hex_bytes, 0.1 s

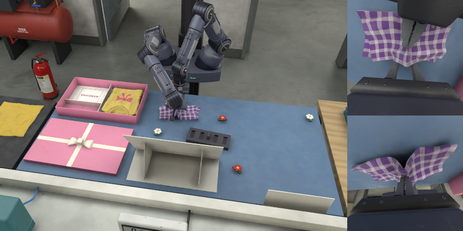R 29 1170 1303, 10 79 61, -99 0 17, 2. L 35 1180 1367, -1 100 -7, -100 0 6, 35. Base. Camera 1213, 0 69 73, 100 0 0

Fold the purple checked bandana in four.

8018008007FB7ED802FFF8127FF8198017DD7F7B64800800800
